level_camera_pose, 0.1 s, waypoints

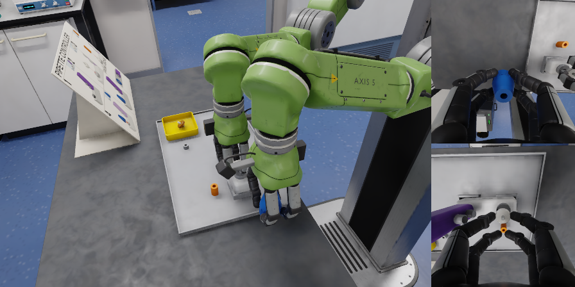R 2 482 493, 0 100 0, 27 0 -96, 23, tips 18 -19 147, 18 20 147, -18 10 145, -18 -10 145. L 66 434 333, 0 100 0, -28 0 96, 17, tips 19 16 146, 18 -16 145, -18 -15 145, -18 15 146. Base. Camera 570, -5 65 76, 100 7 0
R500620373500600500527500404023t500500500i500500500m500500500r500500500 L517609333500600500472500596017t500500500i500500500m500500500r500500500 B500500500

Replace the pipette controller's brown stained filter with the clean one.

R501623373500600500527500404009t500505498i500491498 L517609333500600500472500596001t499493498i501511496m501508497r501490497
